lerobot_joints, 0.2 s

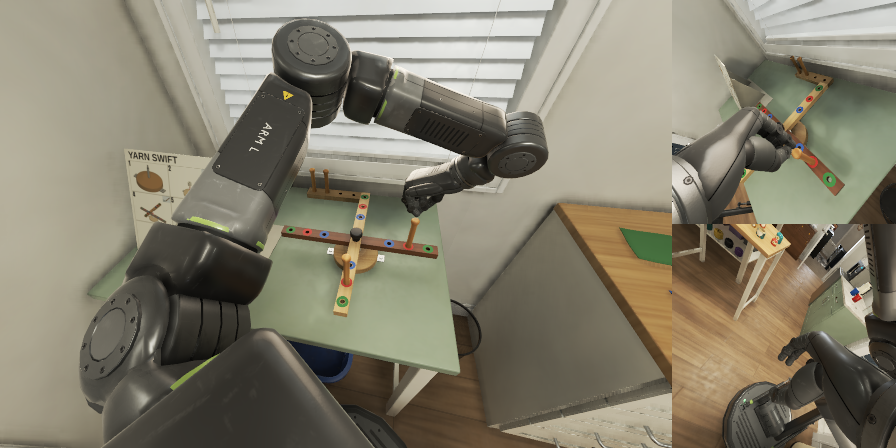R joints 138 59 -127 134 -52 110 33, 223 -306 1041, 0 -1 -100, -83 -56 0, 44, tips 15 17 125, 24 76 126, 6 76 125, -10 40 66, -21 39 60. L joints 120 24 -121 91 99 -106 160, 483 223 1023, 7 4 -100, 22 -98 -2, 0, tips 15 -47 122, 25 -51 126, 5 -47 124, -10 -43 54, -22 -43 49. Torso joints 289. Base. Head 45 43. Camera 72 58 1383, 49 52 -70, 71 -70 -3
{"right_j1.pos": 138.4, "right_j2.pos": 58.8, "right_j3.pos": -126.9, "right_j4.pos": 133.7, "right_j5.pos": -51.7, "right_j6.pos": 110.3, "right_j7.pos": 32.7, "right_grip.pos": 46, "right_thumb_x.pos": 14.9, "right_thumb_y.pos": 17.0, "right_thumb_z.pos": 124.8, "right_index_x.pos": 23.6, "right_index_y.pos": 75.9, "right_index_z.pos": 125.8, "right_middle_x.pos": 5.9, "right_middle_y.pos": 76.1, "right_middle_z.pos": 125.4, "right_ring_x.pos": -9.6, "right_ring_y.pos": 40.1, "right_ring_z.pos": 66.2, "right_little_x.pos": -21.1, "right_little_y.pos": 38.7, "right_little_z.pos": 59.7, "left_j1.pos": 120.0, "left_j2.pos": 24.1, "left_j3.pos": -121.4, "left_j4.pos": 91.0, "left_j5.pos": 98.9, "left_j6.pos": -106.4, "left_j7.pos": 160.0, "left_grip.pos": 0, "left_thumb_x.pos": 15.4, "left_thumb_y.pos": -46.7, "left_thumb_z.pos": 121.6, "left_index_x.pos": 25.2, "left_index_y.pos": -51.1, "left_index_z.pos": 125.8, "left_middle_x.pos": 4.8, "left_middle_y.pos": -47.3, "left_middle_z.pos": 123.8, "left_ring_x.pos": -10.5, "left_ring_y.pos": -43.2, "left_ring_z.pos": 54.3, "left_little_x.pos": -22.4, "left_little_y.pos": -43.2, "left_little_z.pos": 49.3, "t1.pos": 288.9, "forward.pos": 0.0, "left.pos": 0.0, "turn_left.pos": 0.0, "pan.pos": 45.3, "tilt.pos": 42.8}

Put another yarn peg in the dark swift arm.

{"right_j1.pos": 138.5, "right_j2.pos": 58.8, "right_j3.pos": -126.8, "right_j4.pos": 133.7, "right_j5.pos": -51.6, "right_j6.pos": 110.3, "right_j7.pos": 32.7, "right_grip.pos": 46, "right_thumb_x.pos": 15.1, "right_thumb_y.pos": 17.0, "right_thumb_z.pos": 124.8, "right_index_x.pos": 23.6, "right_index_y.pos": 75.9, "right_index_z.pos": 125.9, "right_middle_x.pos": 5.9, "right_middle_y.pos": 76.1, "right_middle_z.pos": 125.5, "right_ring_x.pos": -9.7, "right_ring_y.pos": 40.2, "right_ring_z.pos": 66.6, "right_little_x.pos": -20.6, "right_little_y.pos": 38.8, "right_little_z.pos": 59.1, "left_j1.pos": 121.2, "left_j2.pos": 26.0, "left_j3.pos": -121.9, "left_j4.pos": 91.1, "left_j5.pos": 98.3, "left_j6.pos": -106.8, "left_j7.pos": 157.9, "left_grip.pos": 19, "left_thumb_x.pos": 13.4, "left_thumb_y.pos": -25.2, "left_thumb_z.pos": 123.5, "left_index_x.pos": 27.2, "left_index_y.pos": -67.4, "left_index_z.pos": 127.7, "left_middle_x.pos": 4.2, "left_middle_y.pos": -65.8, "left_middle_z.pos": 126.7, "left_ring_x.pos": -9.9, "left_ring_y.pos": -41.1, "left_ring_z.pos": 58.8, "left_little_x.pos": -21.4, "left_little_y.pos": -40.6, "left_little_z.pos": 54.3, "t1.pos": 288.4, "forward.pos": -0.1, "left.pos": -0.1, "turn_left.pos": 0.0, "pan.pos": 45.3, "tilt.pos": 42.8}
